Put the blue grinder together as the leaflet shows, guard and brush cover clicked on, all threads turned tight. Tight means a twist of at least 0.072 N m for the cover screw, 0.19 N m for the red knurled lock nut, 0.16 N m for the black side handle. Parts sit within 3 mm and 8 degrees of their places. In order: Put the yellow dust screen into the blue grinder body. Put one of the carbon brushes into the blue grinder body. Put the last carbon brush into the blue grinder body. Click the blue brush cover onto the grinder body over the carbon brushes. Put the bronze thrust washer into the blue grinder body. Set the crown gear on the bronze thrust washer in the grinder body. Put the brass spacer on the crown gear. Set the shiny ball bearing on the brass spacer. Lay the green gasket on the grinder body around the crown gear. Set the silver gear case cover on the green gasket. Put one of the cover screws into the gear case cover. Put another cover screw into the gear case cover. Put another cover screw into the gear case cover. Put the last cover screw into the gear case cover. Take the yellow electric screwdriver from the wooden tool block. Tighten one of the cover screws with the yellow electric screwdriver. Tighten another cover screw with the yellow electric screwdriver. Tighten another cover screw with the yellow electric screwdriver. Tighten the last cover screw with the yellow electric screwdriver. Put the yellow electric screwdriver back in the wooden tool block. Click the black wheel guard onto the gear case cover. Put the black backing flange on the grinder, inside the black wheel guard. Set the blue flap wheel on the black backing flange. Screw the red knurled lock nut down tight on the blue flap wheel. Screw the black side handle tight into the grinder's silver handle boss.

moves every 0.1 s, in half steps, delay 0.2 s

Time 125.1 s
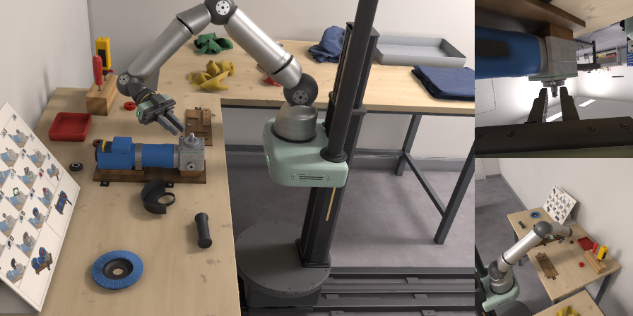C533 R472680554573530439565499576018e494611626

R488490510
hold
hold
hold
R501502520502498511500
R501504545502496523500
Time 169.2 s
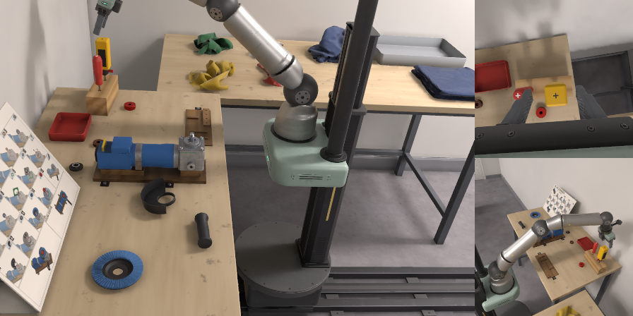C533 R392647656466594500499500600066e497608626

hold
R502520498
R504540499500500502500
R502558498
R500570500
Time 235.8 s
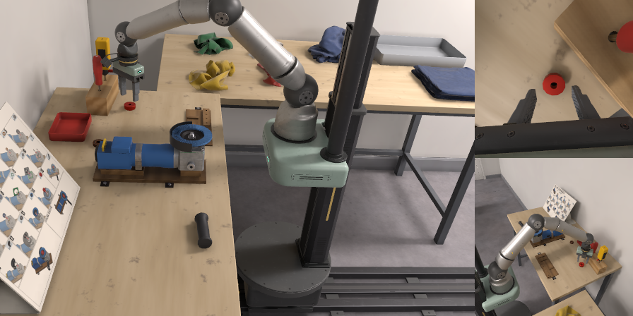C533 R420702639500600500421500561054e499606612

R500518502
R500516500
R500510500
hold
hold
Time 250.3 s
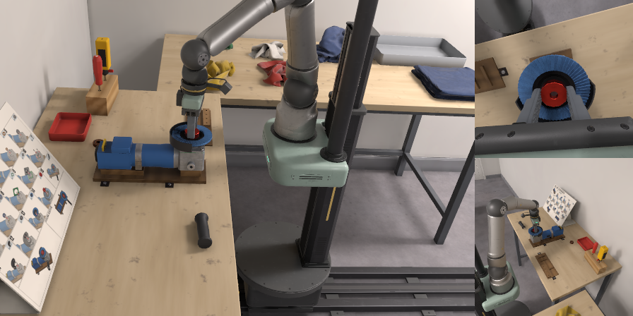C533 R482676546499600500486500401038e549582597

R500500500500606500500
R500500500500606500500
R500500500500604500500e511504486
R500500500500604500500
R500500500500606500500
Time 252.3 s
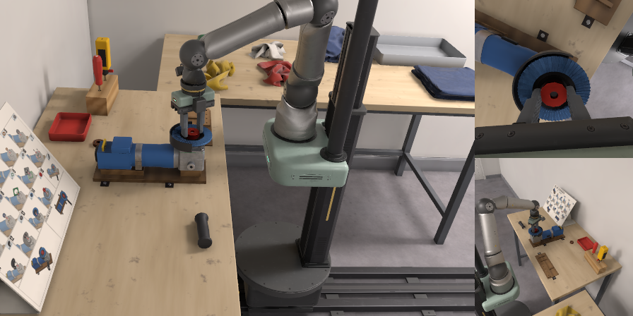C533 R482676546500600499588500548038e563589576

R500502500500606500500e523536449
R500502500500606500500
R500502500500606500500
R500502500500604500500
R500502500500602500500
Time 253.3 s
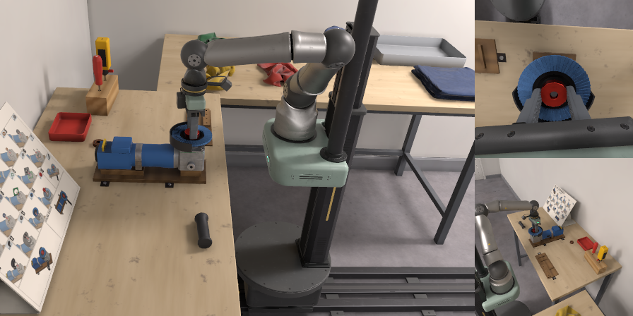C533 R482677546499600500516500401038e573610551

hold
R500502500500500500510
R500502500500500500509
R500502500500496500500
R500502500500468500500
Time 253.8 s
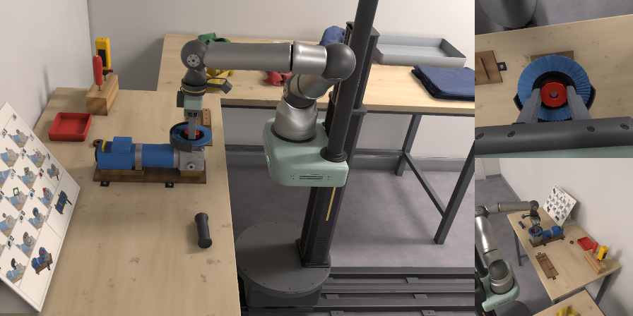C533 R482677546499600500505500400047e573615547

R500500500500434500500
R500500500500412500500e495464532
R500500500500402500500
R500500500500396500500
R500500500500396500500
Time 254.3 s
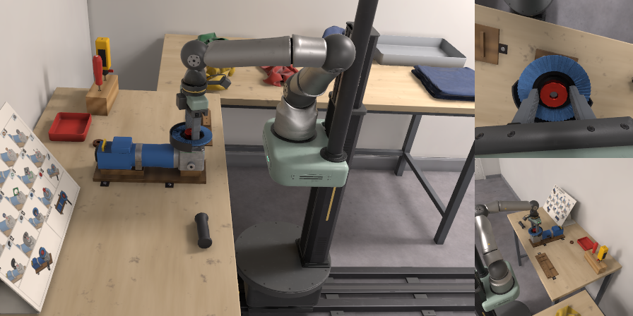C533 R482677546499600500547500412047e573610551

R498500500500396500500
R500500500500396498500e481462543
R500500500498396498500
R500500500498396500500
R500500500500398500500e479472541
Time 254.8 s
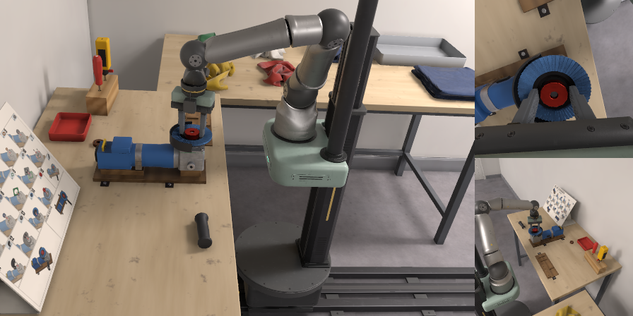C533 R482677546500600500600500492047e569598564

R500500498500396500500
R500500500500396500500
R500500502500396500500e478482535
R500500500500396500500
R500500500500396500500
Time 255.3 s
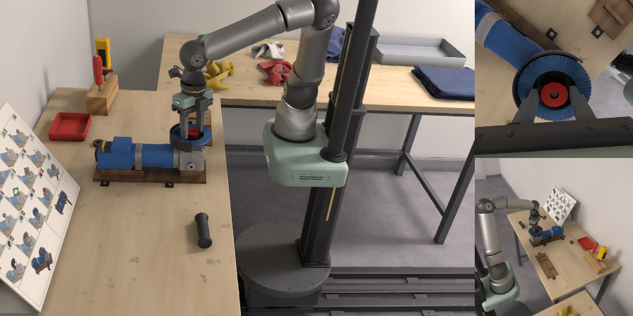C533 R482677546500600500560500580047e562589576

R500500500500396500500
R500502498502396500500e485492518
R500500500500398500500
R500500500500398500500
R500500502500396500500
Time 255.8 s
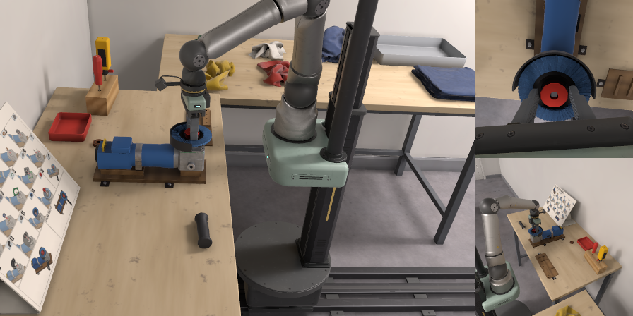C533 R482677546500600500463500593047e557586585

R500500500502396500500e490498512
R500500500502396500500
R500500500500396500500
R500500502500396500500
R500502500500396500500e492498509
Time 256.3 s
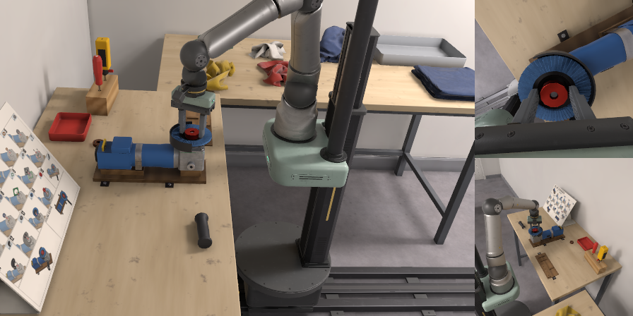C533 R482677546500600501402499519047e553584590

R500502498500396500500
R500500500500396500500
R500500500500396500500
R500502500500398500500
R500500500500404500500
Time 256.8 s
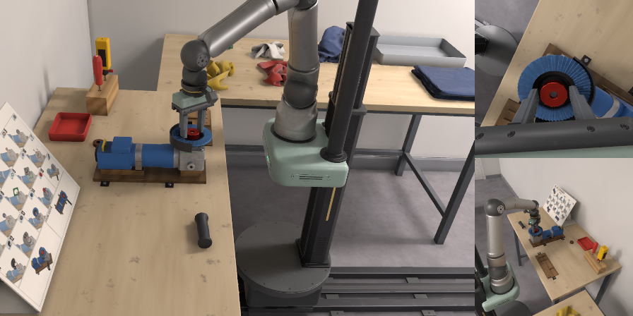C533 R482677546499600500432500427047e551583594

R500500500500418500500e497500504
R500500500500450500500
R500502500500482500460
R498500500500498500460
R500500500500500500490
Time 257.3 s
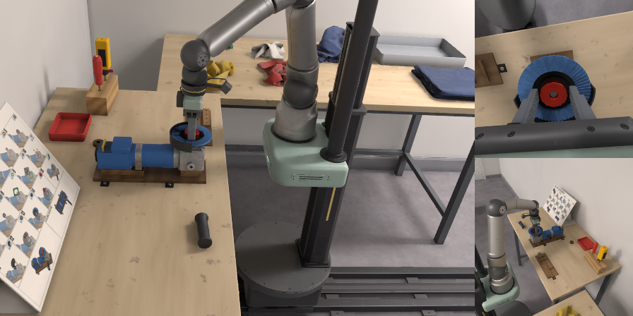C533 R482677546499600500504500400047e549583596

R500500500500500500490
R500500500500500500490
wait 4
R500500500500538500500
R500500500500576500500
R500502500500594500500
R500502500500602500500e511502486
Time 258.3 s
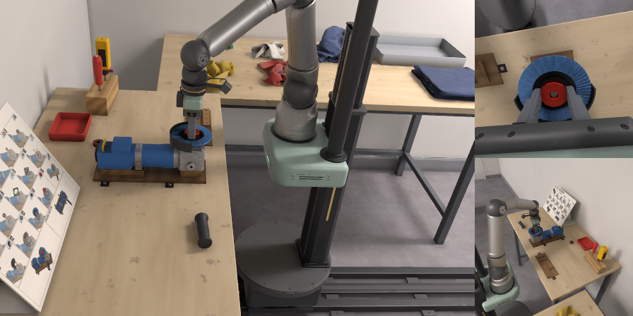C533 R482677546499600500493500400038e549583596

R500502500500608500500
R500502500500608500500
R500502500500608500500
R500502500500608500500e511504484
R498502500500608500500
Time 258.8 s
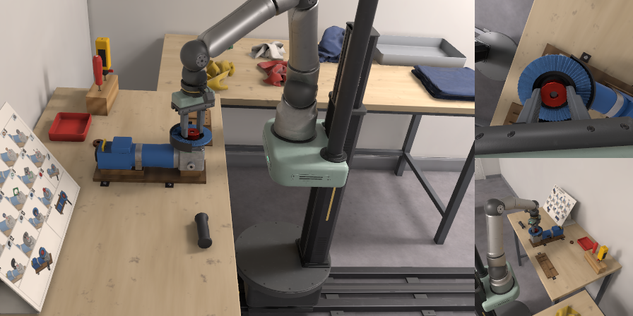C533 R482677546500600501413500450038e551583593

R498502500500610500500
R498502500500610500500
R498502500500608500500e514506476
R498502500500608500500
R498502500500608500500
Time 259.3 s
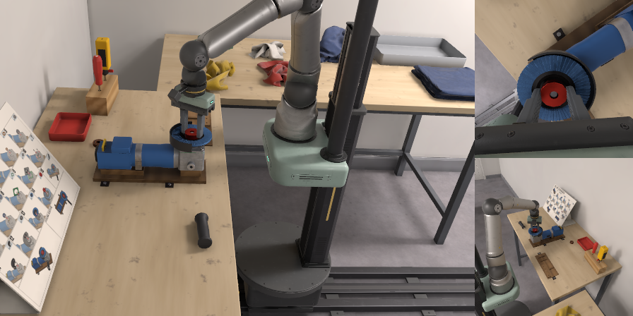C533 R482677546500600501414500550038e554584589

R498502500500608500500e516510474
R498502500500608500500
R498502500500608500500
R498502500500608500500e520518463
R498502500500610500500
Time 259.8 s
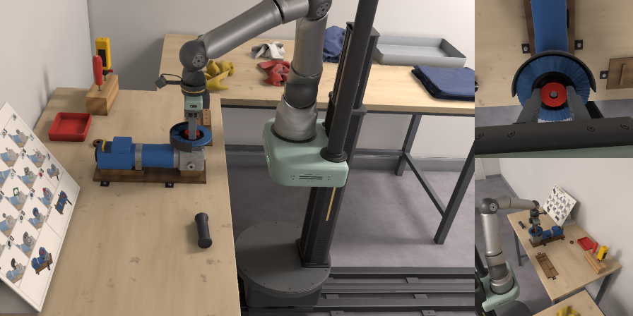C533 R482677546501600500500500600038e558587582

R498502500500610500500
R498502500500608500500e524526455
R500502500500608500500
R500502500500608500500
R500502500500608500500
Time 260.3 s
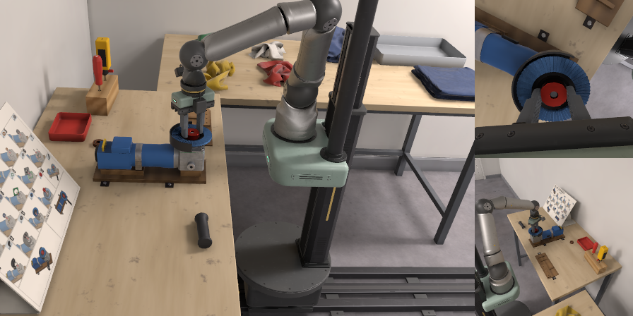C533 R482677546501600499587500549038e565592572

R500502500500608500500e521544447
R500504500500608500500
R500504500500608500500
R500504500500606500500
R500504500500598500500
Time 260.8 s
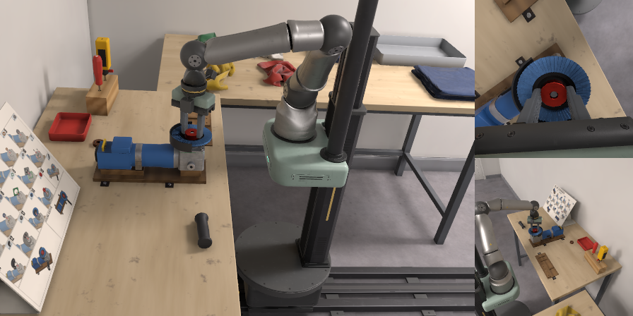C533 R482677546500600499586500450038e571603558

R500504500500584500500
R500502500500550500500
R500502500500518500500
hold
hold
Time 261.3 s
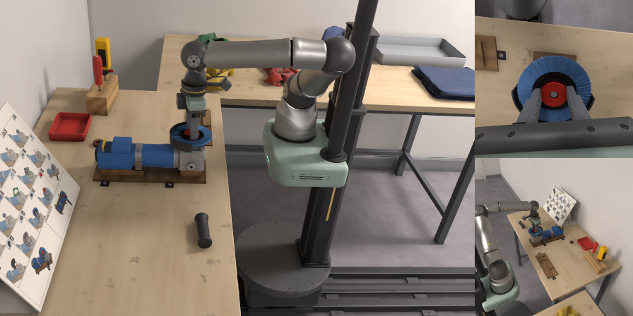C533 R482677546499600500525500403038e573612549

R500502500500506500510
R500502500500506500509
hold
hold
R500500500
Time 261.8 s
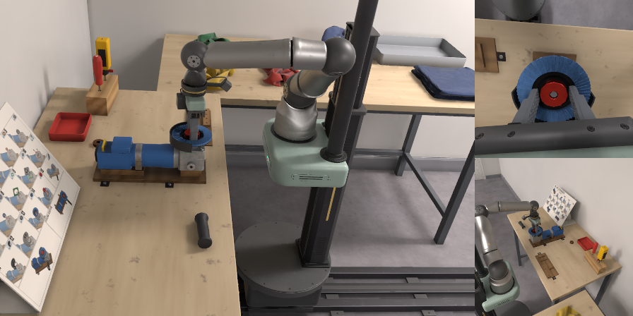C533 R482677546499600500523500403046e573612549

R500496500
R500484500e500500500
R500466500e499494504
R500458500e499488508
Re499494506
R500498500
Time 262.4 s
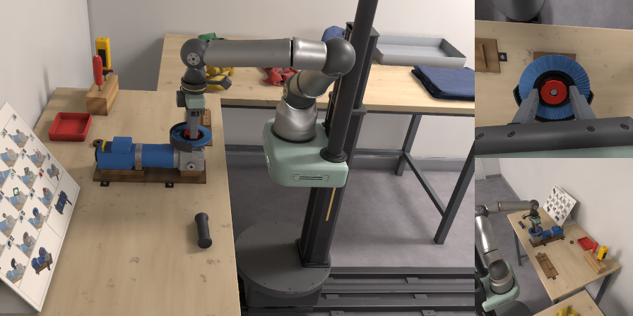C533 R482674546499600500522500403047e573612549

hold
hold
R504490478500494500500
R510482453498486500500
R515488423498468500500
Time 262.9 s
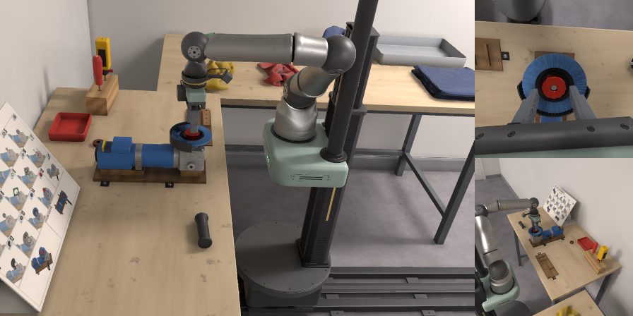C533 R482671546499600500522500403047e573611550

R519500402496452499497
R522510394496442499500
R521518398494436501500e493508491
R519524402494434501500e490512488
R518528406494434501500e486514487
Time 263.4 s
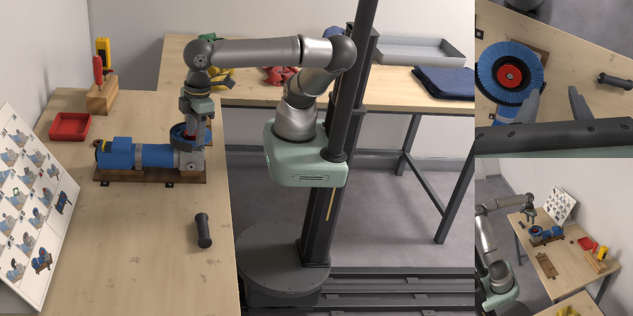C533 R487669524500600498555498416044e574611550

R517532410493434503500
R517538410493434505500
R518544408493436505500
R517550410493438503500
R516556416493444503500e478540472
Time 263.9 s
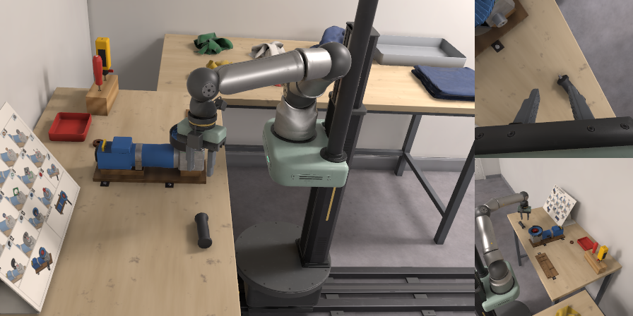C533 R492678498501600493594497467044e570616546

R513560425495452505500e482544473
R509552445495468503500e487536480
R505538468498486502500
R502520486498496502500
hold
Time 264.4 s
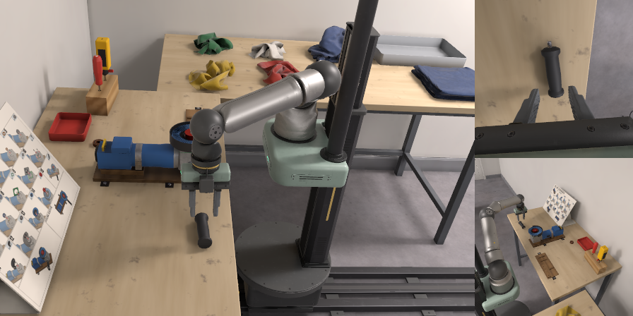C533 R496693476502599489599499515044e564626540

hold
hold
R503518496
R503538494
R503554494
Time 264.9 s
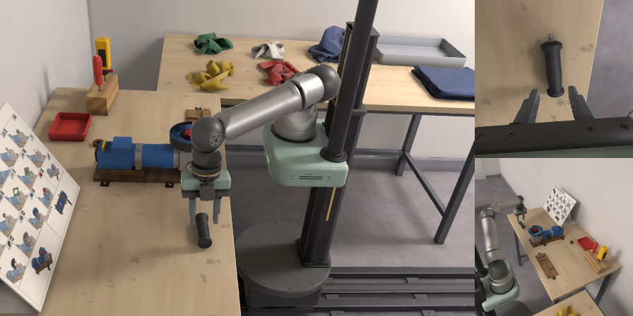C533 R496695474502599488599500516044e564627539

R500558498
R500546498
R500526498
R500512500
R500504500
